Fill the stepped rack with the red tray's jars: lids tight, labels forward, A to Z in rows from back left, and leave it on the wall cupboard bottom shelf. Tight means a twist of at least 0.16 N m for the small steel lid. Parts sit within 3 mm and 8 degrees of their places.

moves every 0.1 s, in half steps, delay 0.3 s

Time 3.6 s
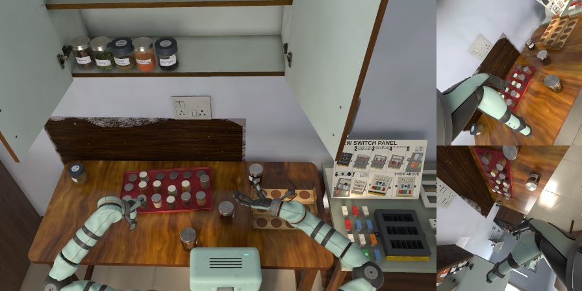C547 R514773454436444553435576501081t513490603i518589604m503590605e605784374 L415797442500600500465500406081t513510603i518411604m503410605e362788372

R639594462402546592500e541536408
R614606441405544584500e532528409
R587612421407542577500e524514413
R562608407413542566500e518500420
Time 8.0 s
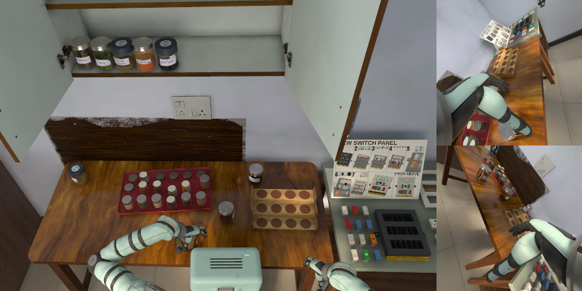C547 R575837399500600500458500591081t513490603i518589604m503590605e624791316 L467836434502600495419499442081t513510603i518411604m503410605e380822407

L523500482504514499500e518498516
L509498490
hold
hold
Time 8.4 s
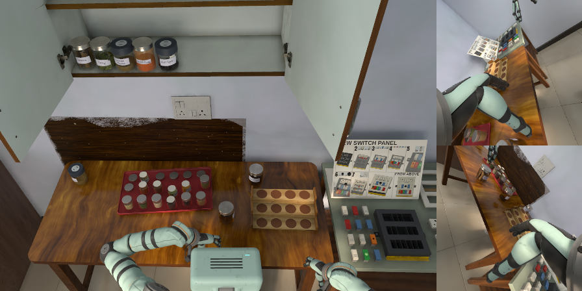C547 R575837399500600500458500591081t513490603i518589604m503590605e624791316 L478837427499600500410499457081t513510603i518411604m503410605e389822417

hold
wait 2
B502504502
B507511505
B512519509
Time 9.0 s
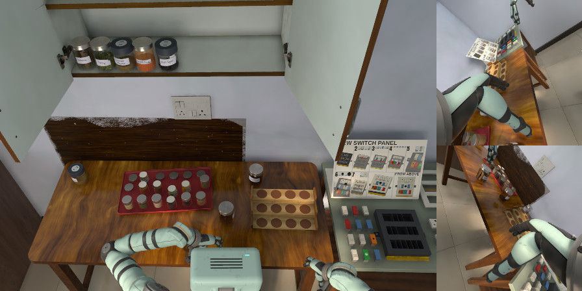C547 R575837399500600500458500591081t513490603i518589604m503590605e624791315 L479837426500600500409500458081t513510603i518411604m503410605e389822418

B516527513
B520534516
B524540519
B526546522
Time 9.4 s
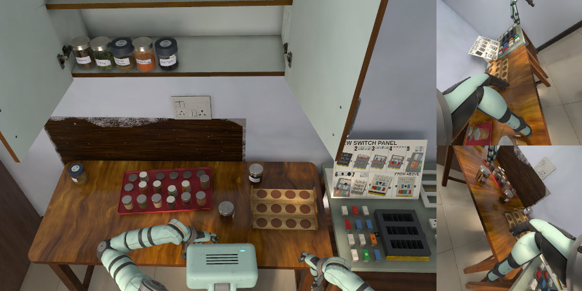C547 R571837404500600500456500590081t513490603i518589604m503590605e621791322 L474837430500600500410500457081t513510603i518411604m503410605e384822420

B529550524
B531554525
B533557527
B534558528
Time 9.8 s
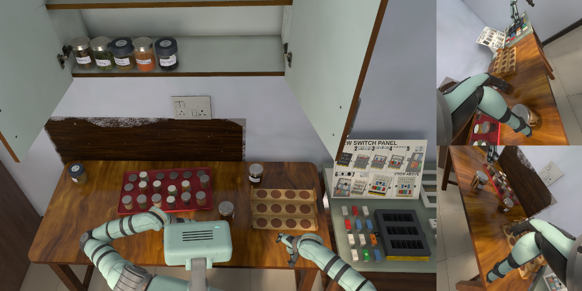C547 R550837428500600500450500587081t513490603i518589604m503590605e607791345 L451837447500600500413500451081t513510603i518411604m503410605e366822430

B534559528
B533559527
B532556526
B531552525
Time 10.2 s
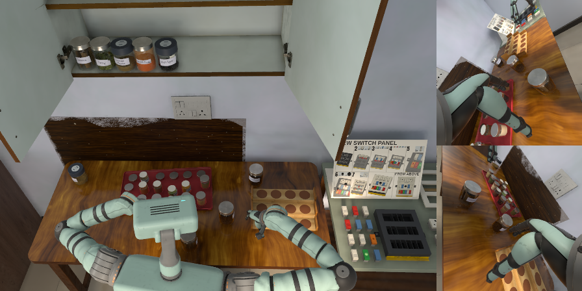C547 R521837455500600500443500582081t513490603i518589604m503590605e586791377 L422837467500600500418500443081t513510603i518411604m503410605e339822441

B529549523
B525544521
B522538518
B519532515
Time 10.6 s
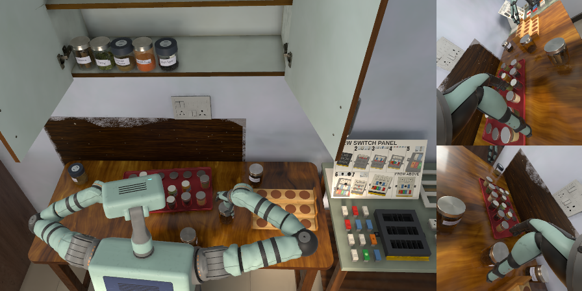C547 R491837479500600500437500578081t513490603i518589604m503590605e562791407 L391837482500600500422500437081t513510603i518411604m503410605e310822451

B514524512
B510517508
B505509504
hold
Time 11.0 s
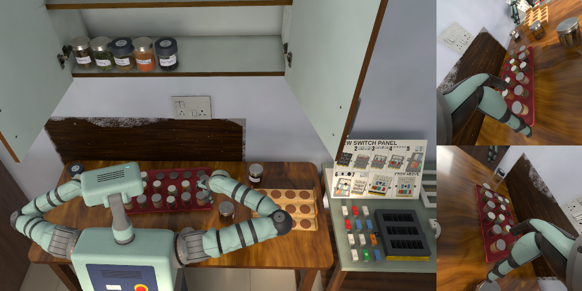C547 R471837493500600500433500574081t513490603i518589604m503590605e544790426 L370837491501600500426500433081t513510603i518411604m503410605e290822456

hold
hold
hold
hold
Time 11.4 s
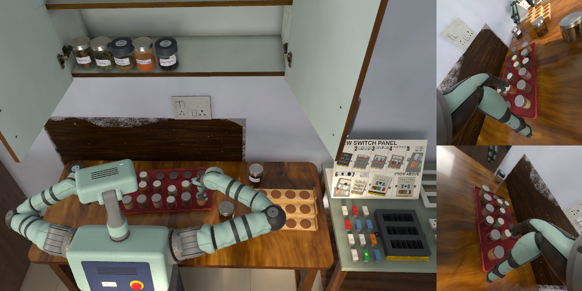C547 R467837496500600500432500573081t513490603i518589604m503590605e539790431 L367837493500600500427500432081t513510603i518411604m503410605e284822457

hold
hold
hold
R505504516500494500500t500505501i500495501m500494500 L508502520500510500500t500495501i500505501m500506500
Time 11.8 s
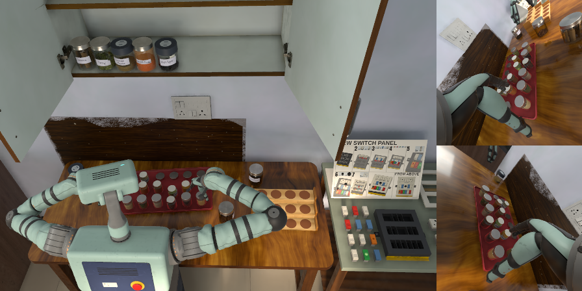C547 R467837496500600500432500573081t513490603i518589604m503590605e539791432 L367837493500600500427500432081t513510603i518411604m503410605e285822457

R510510541500488500500t500511501i500489501m500489500 L518510548500524500500t500489501i500511501m500511500
R515518568500482500500t500511501i500488501m500488500 L529518577500536500500t500489501i500512501m500512500e554546547
R520522587500478500500t500505500i500496500m500495500 L537524599500548500500t500496501i500501500m500500501e573548560
R524526600502474501500t500504500i500496500m500495500 L541526611502554501500t500488501i500506501m500503500e587538569
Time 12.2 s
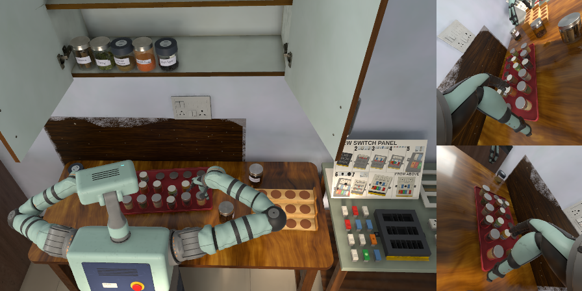C547 R468837497500600500431500572081t513491604i518588605m503588605e539793433 L368837494500600500424500435081t513509604i518412605m503412605e286823458

R526528607503472499500t500503500i500499500m500499500 L543526618503556499500t500497500i500503500m500505500e598524574
R526528607503470499500t500512500i500492500m500496500 L545526618503558499500t500500499i500503499m500504499e609506578
R524528607503470499500t500501500i500501500m500499500 L543526618504556499500t500502499i500501499m500503500e619486575
R522524598504474499500t500510500i500494500m500495500 L542524609504552499500t500494500i500503500m500503500
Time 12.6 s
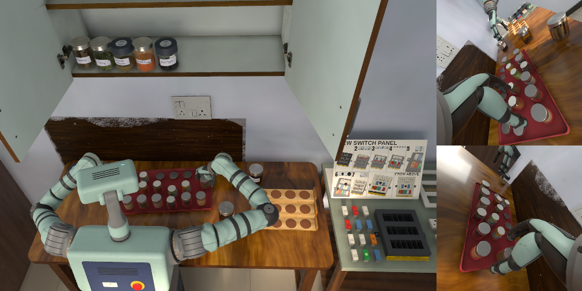C547 R473844519499600499418500557063t513501605i518577606m503577605e535806446 L376844519500600499405499469061t513496606i518423606m503421606e301831471

R520522587504478499500t500497500i500502500m500499500 L537522599504548499500t500500499i500501500m500501500
R515516568503482499500 L531516578504540501500t500501500
R511510550503486497500 L524510556504530501500t500502500i500499500
R506504527503492497500m500501500 L511504529506516502500t500501500i500499500
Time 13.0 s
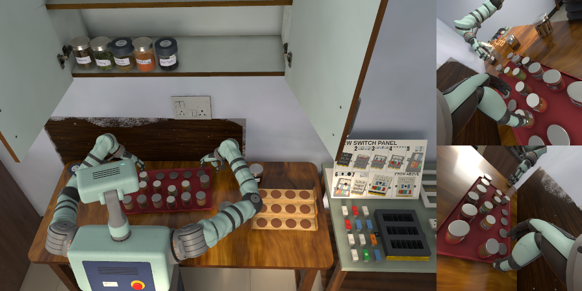C547 R478850543499600499407499538052t513509605i518572606m504574605e522816464 L386850545501600498401501511055t513494605i518427605m504426605e326828488

hold
L497494495504500501500
hold
hold
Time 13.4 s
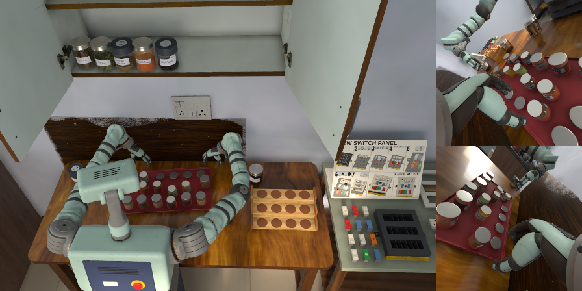C547 R480853552499600499404499529057t513505605i518575606m504574605e510815476 L390853556500600499404500530058t513496605i518426605m504425605e349814496

hold
hold
L497494491
R497496497
hold
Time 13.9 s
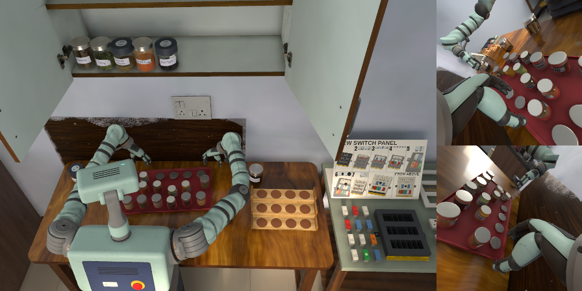C547 R480853552500600500404500529057t513505605i518575606m504574605e510815476 L390853556500600500404500529058t513496604i518426605m504425605e348814496

hold
R499496497 L497496495
R496496499 L500496494500498500500
R481496506 L515496486500478500500
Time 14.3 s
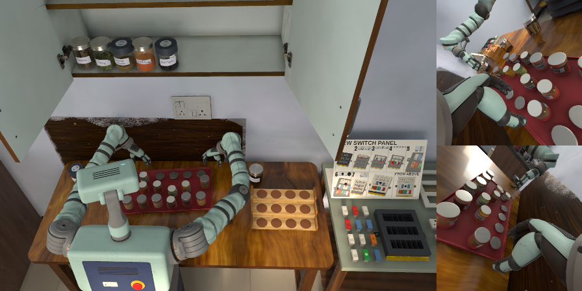C547 R480853552500600500404500529058t513505605i518575606m504574605e510816476 L390853555500600500404500529058t513496604i518426605m504425605e347815496

R463496515 L533496477500454500500
R438496528 L542498468501438498500
R417496540 L552498464501428498500
R409496546 L556498466501426498500
R409496546 L556498464499426497500e495534484
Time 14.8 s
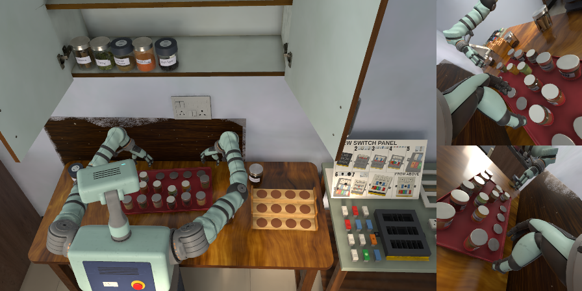C547 R478853554500600500404500529058t513505605i518575606m504574605e507815478 L393853554499600500402499517058t513496604i518426605m504425605e342821494

R427496537 L556498464499426496500
R448496525 L557498466501428498500
R470496507 L553496467501434498500
L545496471501442498500
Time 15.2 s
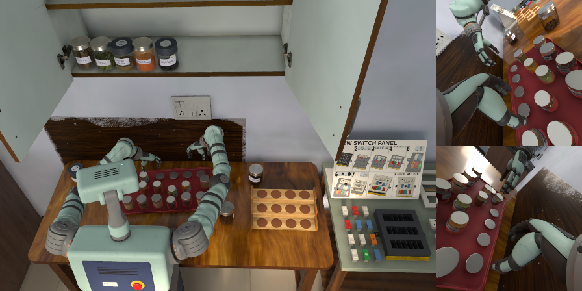C547 R457853565499600499404500529058t513505605i518575606m504574605e487811488 L406853546499600500410499457058t513496604i518426605m504425605e336831489

L529496482500464500500
L511496493
R498496493 L501498498500498500500
hold
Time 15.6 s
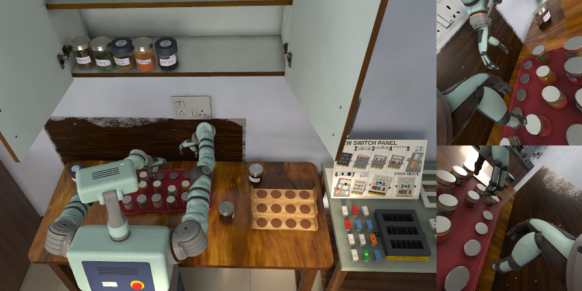C547 R450854569500600500404500529058t513505605i518575606m504574605e471804492 L416853540500600500438500422058t513496604i518426605m504425605e342833489

hold
hold
hold
hold
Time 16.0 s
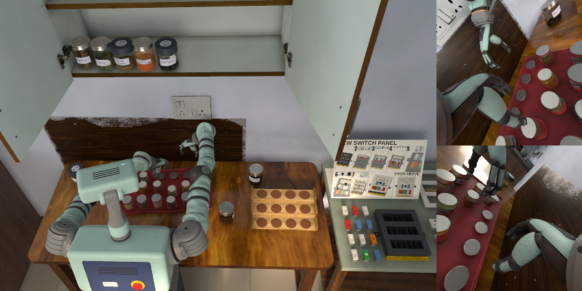C547 R450854569500600500404500530058t513505605i518575606m504574605e471804492 L419853539500600500447500415058t513496604i518426605m504425605e343833489

hold
hold
L501496498
hold
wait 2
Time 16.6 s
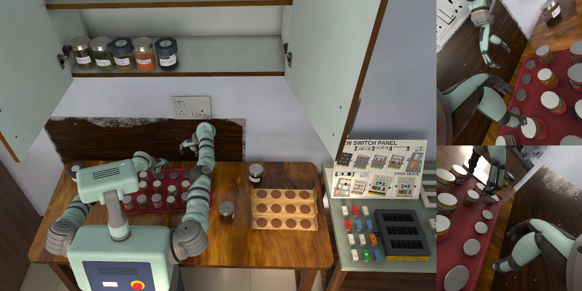C547 R450854569500600500404500530058t513505605i518575606m504574605e471804492 L419853539500600500447500415058t513496604i518426605m504425605e343833489

R498496474500484500500e522516497 L483496513500476500500
R497496457500466500500 L468496532500452500500
R498496442500452500500 L461498542500438500500
R498496436500446500500 L455498546500428500500
R499496441500450500500 L453496548502426501500
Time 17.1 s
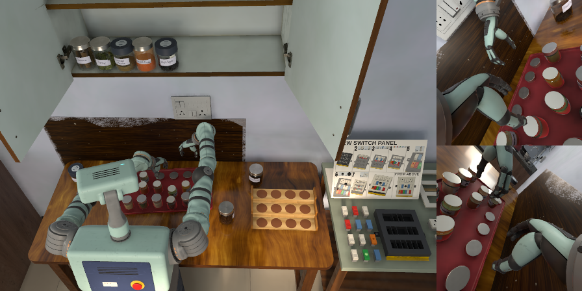C547 R450853568500600500403500525058t513505605i518575606m504574605e473805492 L418853541500600500453500412058t513496604i518426605m504425605e343833489

R499496451499460502500 L450496549502426501500
R497498470497476501500 L450496549502424501500
L453496548502424501500
R498496493 L453496548502426501500
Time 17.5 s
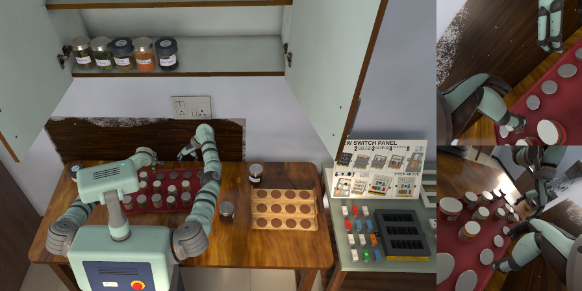C547 R450853556500600501401500484058t513505605i518575606m504574605e481811490 L407853552501600499510499400058t513496604i518426605m504425605e348831490

L453496546501428503500
L457496541501434503500
L464496532502444501500
L478494516502466501500
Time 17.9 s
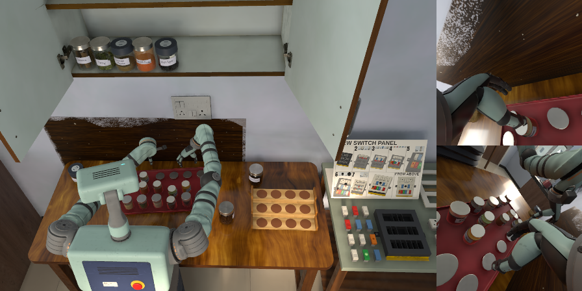C547 R450854554500600500403500478058t513505605i518575606m504574605e481811490 L397853564501600499562499422058t513496604i518426605m504425605e359826491

L489492501
hold
hold
hold
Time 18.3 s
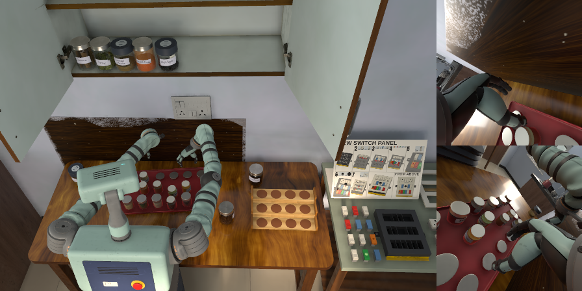C547 R450854554500600500403500478058t513505605i518575606m504574605e481811490 L391853571500600499584499446058t513496604i518426605m504425605e372810492

hold
R498494493
R497494491
hold
hold
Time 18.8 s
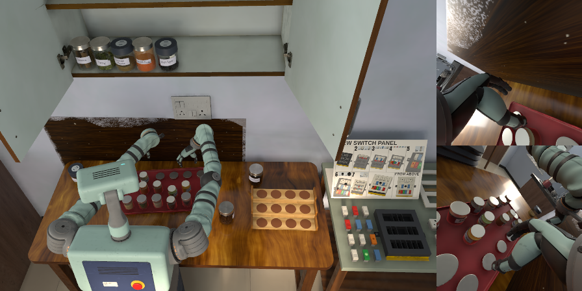C547 R450854554500600500403500478058t513505605i518575606m504574605e481811490 L391853571500600500585500447058t513496604i518426605m504425605e372810492

R503498492 L495498490
R518504485500496500500 L482498477501502498500t500504500i500496500m500496500
R537512476500490500500 L464498461504504495500
R550516470500486500500 L447498449509508486500e397602485
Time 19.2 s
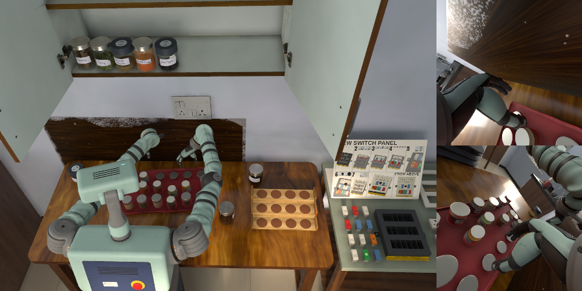C547 R450853553500600500403500478058t513505605i518575606m504574605e482812489 L391853571500600500585500447058t513496604i518426605m504425605e372810492

R560520465500484500500 L439498442514514477500
R558520464500484500500 L431498435518518472500
R550518470500486500500 L421498428521522467500
R537512478500490500500 L414500421525524464500
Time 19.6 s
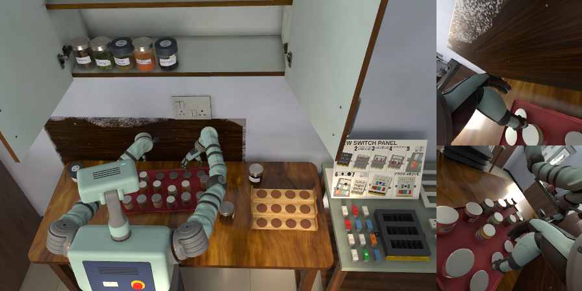C547 R457856550500600500404500471058t513505605i518575606m504574605e488815487 L385853564506600504583498444065t513500604i518422605m504422605e357827491

R515502488 L414502421525524462500
R502498494 L416502422525526462500
L416500422525526462500
L418500422525526462500
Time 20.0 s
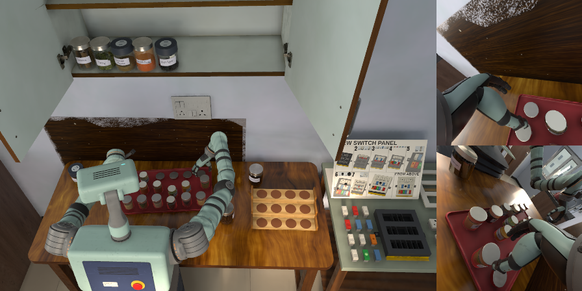C547 R469861544499600500408499461058t513505605i518575606m504574605e495818483 L369853550531593519571490430066t513500604i518422605m504421605e328847476

L420500423525528462500
L419500425528528461500
L418502424528526461500e478510356
L419510425527524463500e500510374
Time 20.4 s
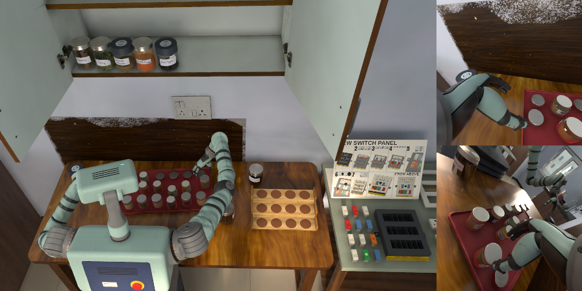C547 R469861544499600500408500461058t513505605i518575606m504574605e495818483 L352853533561575526552488416066t513500604i518422605m504421605e302856447

L426524425525524462500e520514395
L451546438521518469500e539524427
L497576465512508483500e557538462
L532594485e566542486
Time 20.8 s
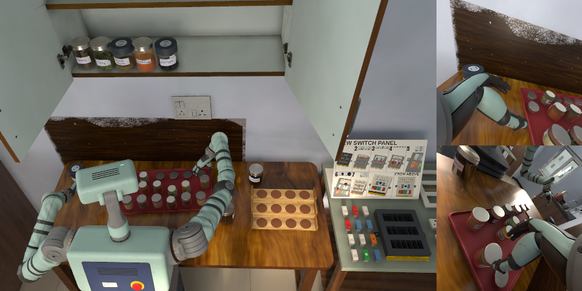C547 R469861544499600500408500461058t513505605i518575606m504574605e495818484 L337853518581553524533493406066t513500604i518422605m504421605e296858415

L544588494
L542570495500500500500
L533548496
L520528498
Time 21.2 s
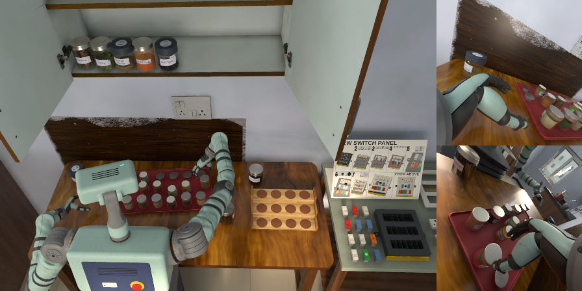C547 R469861544500600500408500461058t513505605i518575606m504574605e495818484 L331866508592534521522500403066t513500604i518422605m504421605e308865403

L509510499
hold
hold
hold
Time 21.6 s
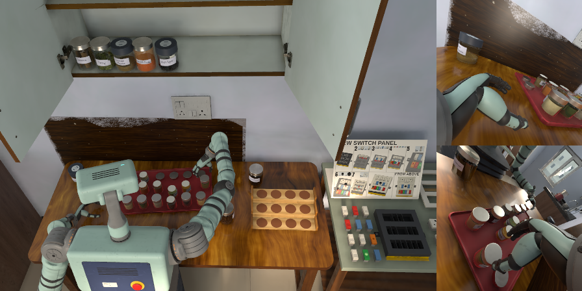C547 R469861544500600500408500461058t513505605i518575606m504574605e495818484 L340881507592534521522500403066t513500604i518422605m504421605e316869403

hold
L501498498
R503498499
hold
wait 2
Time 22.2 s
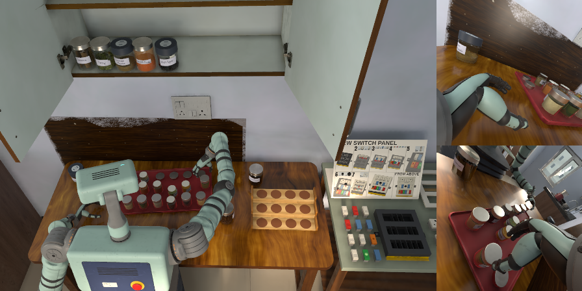C547 R469861544500600500408500461058t513505605i518575606m504574605e495818484 L340881507592534521522500403066t513500604i518422605m504421605e316869403

R499510496
R499524496501500498500t500502500i500499500m500497500
R501534498t500504500i500497500m500495500
R499538497m500495500
